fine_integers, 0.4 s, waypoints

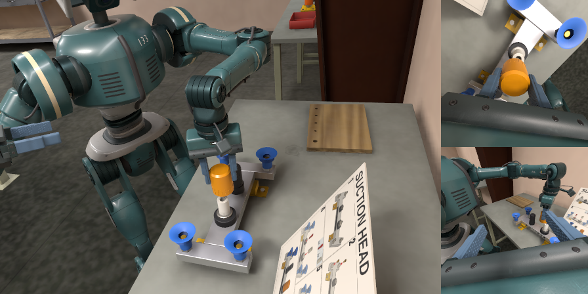R 303 -274 1187, 11 98 -18, 98 -7 20, 110. L 499 -18 1017, 0 1 -100, -61 -79 -1, 48. Base. Camera 984 -350 1500, -67 48 -57, 64 75 -13
30334,-27432,118670,-13246,-14487,-13252,11000,49898,-1830,101701,-29687,10104,-15,4762,0,0,0

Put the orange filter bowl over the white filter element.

30338,-27438,118668,-13245,-14485,-13253,11000,51248,-3429,100287,-29684,10099,-11,3907,-6,-18,1
